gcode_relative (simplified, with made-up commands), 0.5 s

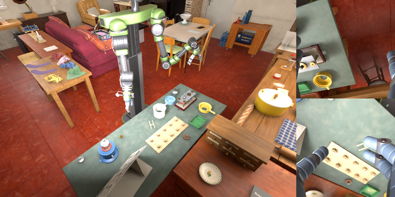R 432 -453 1073, 1 1 -100, -66 75 0, 53, tips 0 -36 146, 12 35 146, -12 35 147. L 385 480 1067, 0 0 -100, 34 94 0, 126, tips 0 75 145, 12 -74 147, -12 -74 147. Base. Camera 1136 -902 1875, -56 51 -66, 69 72 -3

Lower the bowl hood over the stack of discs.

T1 G91 G1 X-12.1 Y119.3 Z-16.0 A-0.3 B0.2 C14.8 S53.8
T2 G91 G1 X-0.1 Y0.3 Z-0.1
